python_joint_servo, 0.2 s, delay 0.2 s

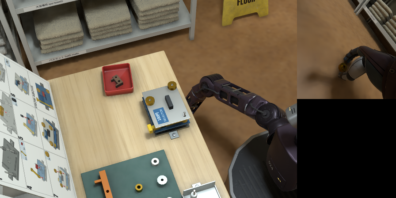R joints 52 68 -122 66 12 -25 140, 335 -564 17, 0 1 -100, 55 -84 -1, 38, tips 13 14 104, 20 65 105, 5 65 105, -8 34 56, -18 33 50. Torso joints 17. Base. Camera 766 552 1923, -18 -56 -81, -94 34 -3
arm.servo_j([0.909, 1.193, -2.137, 1.157, 0.214, -0.435, 2.441])
arm.gripper.move(0.038)
arm.move_thumb(0.013, 0.014, 0.104)
arm.move_index(0.020, 0.065, 0.105)
arm.move_middle(0.005, 0.065, 0.105)
arm.move_ring(-0.008, 0.034, 0.056)
arm.move_little(-0.018, 0.033, 0.050)
torso.move(0.017)
base.move(0.000, 0.000, 0.000)

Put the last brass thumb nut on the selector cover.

arm.servo_j([0.889, 1.178, -2.127, 1.134, 0.206, -0.428, 2.455])
arm.move_little(-0.018, 0.033, 0.051)
